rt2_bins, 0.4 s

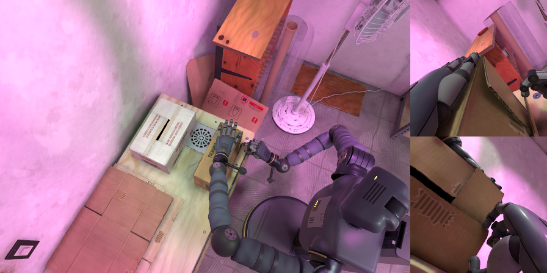R 482 -200 855, 95 1 -30, 30 0 95, 30, tips 17 19 107, 15 85 110, 6 44 75, -10 40 67, -21 39 60. L 548 -160 935, 8 -44 -89, -20 87 -45, 30, tips 56 -104 74, 26 -144 97, 4 -153 102, -18 -145 98, -41 -126 80. Base. Camera 438 310 2161, 17 -34 -93, -89 -45 0

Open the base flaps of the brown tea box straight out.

0 111 128 120 128 148 129 217 128 128 128 129 122 125 128 128 128 128 128 128 128 128 128 128 128 128 128 128 128 170 128 128 128 128 128 128 128 128 128 128 128 128 129 130 131 128 128 128
